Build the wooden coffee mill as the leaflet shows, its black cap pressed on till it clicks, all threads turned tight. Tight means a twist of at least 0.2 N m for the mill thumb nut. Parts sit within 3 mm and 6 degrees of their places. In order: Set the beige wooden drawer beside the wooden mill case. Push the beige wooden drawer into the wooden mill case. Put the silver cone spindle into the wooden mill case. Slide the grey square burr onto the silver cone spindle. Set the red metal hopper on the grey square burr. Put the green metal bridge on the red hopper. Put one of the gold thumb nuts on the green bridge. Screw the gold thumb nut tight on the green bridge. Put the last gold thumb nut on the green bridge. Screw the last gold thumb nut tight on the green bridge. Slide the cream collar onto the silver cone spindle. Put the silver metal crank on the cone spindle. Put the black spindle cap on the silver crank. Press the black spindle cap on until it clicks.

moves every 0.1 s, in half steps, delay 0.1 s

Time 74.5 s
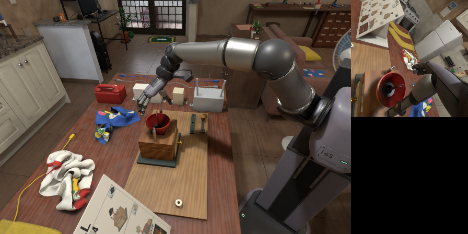C540 R480601382503600497415501447081t513481600i516596600m503581601r489589599e555544354

Rm501469468r503457460
Rm501490479r502484467
hold
Rm500499496
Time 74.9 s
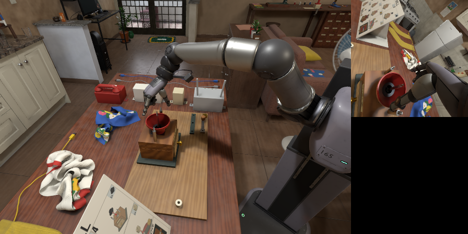C540 R480601382503600497415501447062t513489603i513590604m505538565r491534559e555544354

R505498502t500508501i500496501m500499498r500500497
R517500516500508500500t500511498i500490499
R534502534500518500500t500514493i500489496r500500499
R556504556501528502500t500512487i500486487e521484493
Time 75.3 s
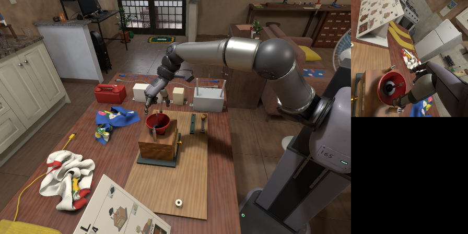C540 R481602383503600497414501449048t513499603i513581604m505536562r492534555e555544355

R572506573503536501500t500511489i500489488e527482491
R582508584503542501500t501511493i501490492e525484492
R586508588503544501500t501509497i501491498e522484495
R587510590503544501500t500503499i501496499e518486500
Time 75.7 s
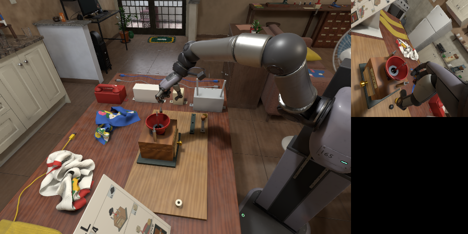C540 R493603396501600497405500469025t513514591i513566591m505536562r492534555e560541353

R587508590503544501500t500501500i500498500e513488504
R586508591504544500500t500501500i500498500
R584512587504544498500t500502500
R573530575502538499500t500499500i500499500
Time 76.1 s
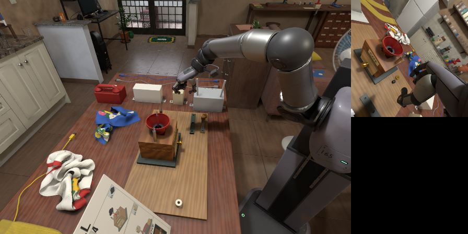C540 R508605412500600499400500495020t514517591i514562591m505536562r492534555e563538354

R557552558502530499500t500503499i501495499m500500499r500500499e485502524
R536582535502520499500t500501500i500499500m501500500r500500501e471510531
R517608516502510499500t500503499i500497499r500500499e460518539
R506624503t500500501i499502500m500500501r500500501e453524549
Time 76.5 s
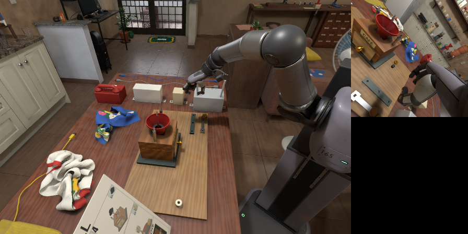C540 R517615422500600499401500513017t514518590i514559591m505536562r492534555e561538358

R503630501t500499500e447534555
R502628499e444544556
R504622498i500501501
R503602496
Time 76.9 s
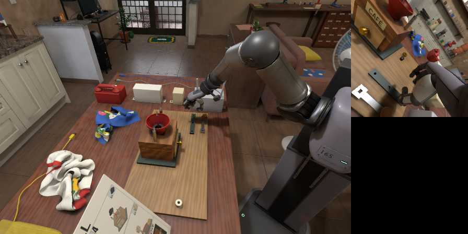C540 R517635423500600499401500513018t514518590i514560591m505536563r492534556e552544368

R503576496
R502544499
Rr500500499
hold
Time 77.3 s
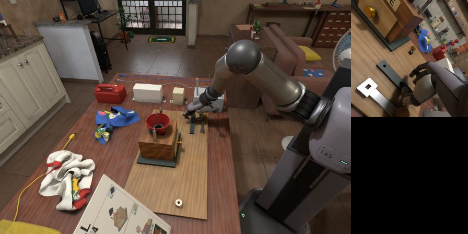C540 R518651423500600499401500513018t514518590i514561592m505536563r492534556e545551374

R501498497
hold
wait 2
R501510497
R498522496503500501500
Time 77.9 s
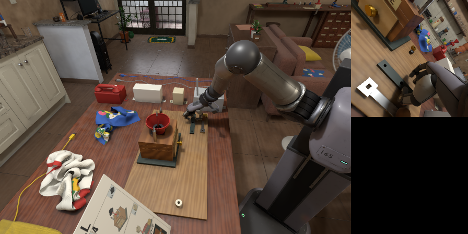C540 R518651422500600500401500513018t514518590i514561592m505536563r492534555e545551375

R499530498
R501530497
R502520499
hold
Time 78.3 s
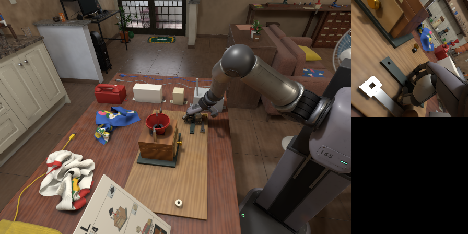C540 R517656422500600501401500513018t514518590i514561592m505536563r492534555e543554376

hold
hold
R501500497
R501502497
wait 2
Rt501504500i501496500
Rt501505500i501495500
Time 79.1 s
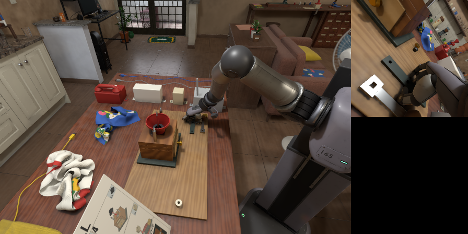C540 R517657422500600501401500513018t514518590i514561591m505536563r492534555e542555376

hold
Rt500498500i500495500
Ri500495500
hold
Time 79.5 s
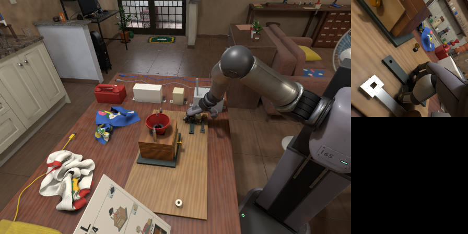C540 R517657422500600501401500513013t514521590i515556591m505536563r492534555e542555376

Ri501496500
Ri501495500
Rt500501500i500499500
Rt500504499i500498499m500500498r500500499
Rt500505499i500497498m500500497r500500497
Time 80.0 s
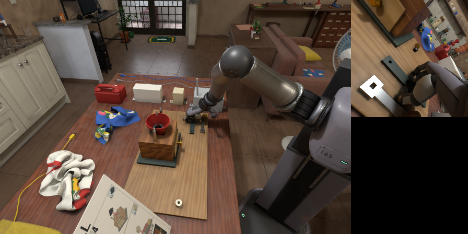C540 R517657422500600501401500513013t514519590i515552591m505536563r492534555e542555376

hold
R502496499t501504499i501495499m500500497r500500498
R502476499t500503499m500500497r500500498
R500448500r500500498
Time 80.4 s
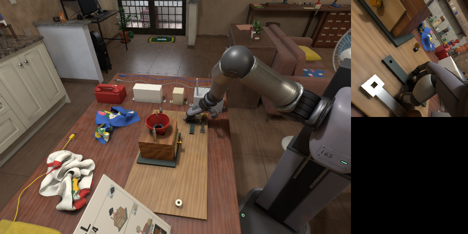C540 R517657422500600501401500513010t514522591i515553592m505536559r492534552e542555376

R500414500i501494497m500500497r500500498
R502388499
R504372498m500500497r500501498
R502368499
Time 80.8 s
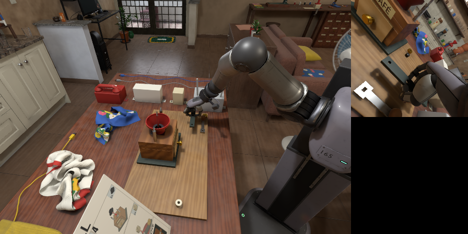C540 R517642422500600501401500513010t514522591i515553592m505536556r492534550e548548371

R501368497
R496372493m500501499r500501498
R481390476e543482444
R462412457e526500437
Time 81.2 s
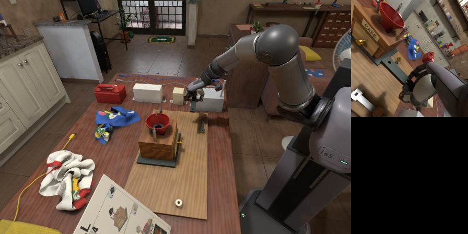C540 R517620422500600501401500513010t514522591i515553592m505537554r492535548e559539362

R438438433e514514432
R423454416e507524431
R416464408e504530435
R414468405e503534440
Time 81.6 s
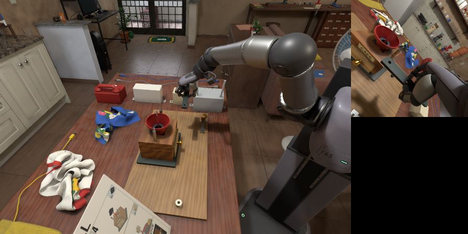C540 R506609410500600501401500513010t514522591i515553592m505537553r492535547e563540350

R413468406e499536446
R413468406e496536453
R416468408499500503500e491536462
R423472414
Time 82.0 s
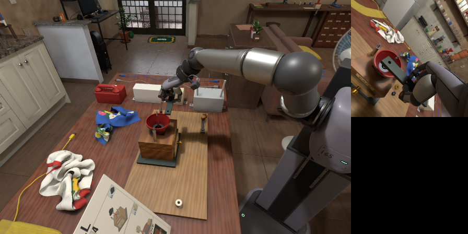C540 R490604394500600501401500513010t514522591i515553592m505537553r492535547e563546340

R443490435
R465506459
R485510483
hold
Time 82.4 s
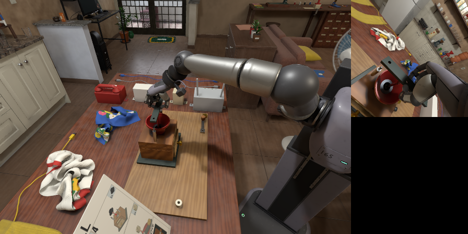C540 R480603383500600501401499513010t514522591i515553592m505537553r492535547e561551336

hold
hold
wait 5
R504498500
hold
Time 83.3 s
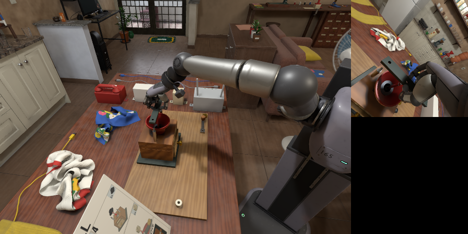C540 R480603383499600501401499513010t514522591i515553592m505537553r492535547e561552336

R504496500
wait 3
R503498501498500501500
R502500499
R503502501496500500500
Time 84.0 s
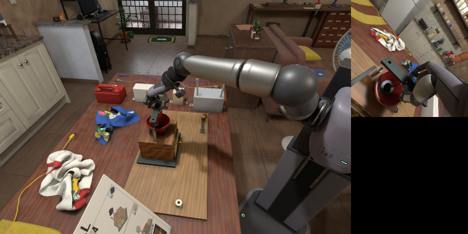C540 R480603383499600500401499513010t514522591i515553592m505537553r492535547e561551336

R502502499494500501500
R502502499494500501500
R502502499494500501500
R502502499494500501500
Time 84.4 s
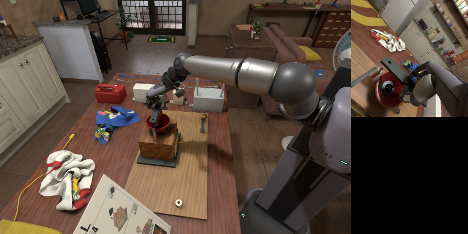C540 R480604383499600497401499513010t514522591i515553592m505537553r492535547e560551337

R502504499
R503506501
R503510501
R504512500
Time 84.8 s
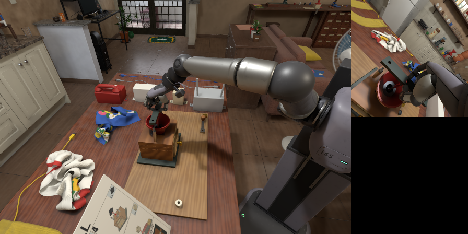C540 R479606383498600495401499513010t514522591i515553592m505537553r492535547e560550338

R504514498
hold
R502504499
hold
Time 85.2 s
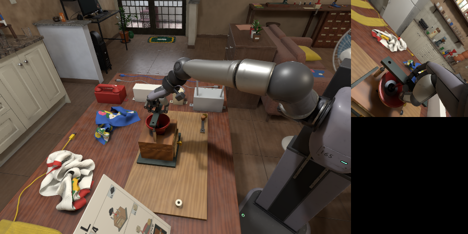C540 R480608383498600494401499513010t514522591i515553592m505537553r492535547e560551338

hold
hold
R502498499498498492500
R499500498497500486500
R497502499496500479500e474518511
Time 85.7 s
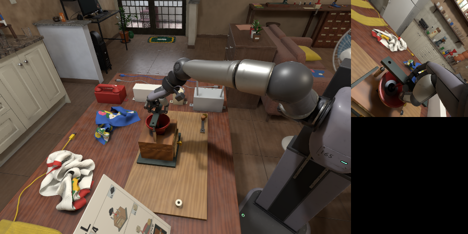C540 R480608383500600494401500513010t514522591i515553592m505537553r492535547e559551338

R496504500498500479500
R498504501499500485500
R500502500
R503502501499500498500
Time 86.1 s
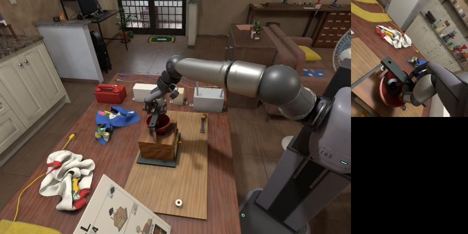C540 R479610383511599493402512513010t514522591i515553592m505537553r492535547e555554340

R504502498
R504502498500500509500
R506502499501500515500
R510500497502500521500
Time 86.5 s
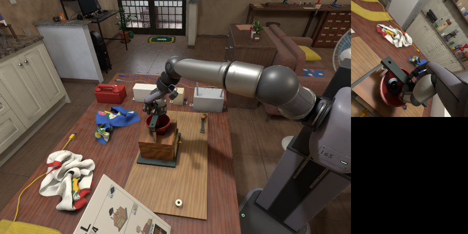C540 R479611383511599492402512513010t514522591i515553592m505537553r492535547e555554340

R511498499504500521500
R508496498503500514500
hold
hold
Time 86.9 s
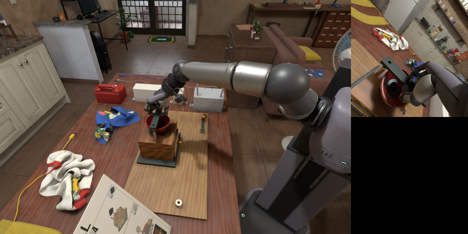C540 R480611383500600494401501513010t514522591i515553592m505537553r492535547e558552338

hold
hold
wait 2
R503500501501500502500t498502499m500501499r500501500
R502504499499498503500
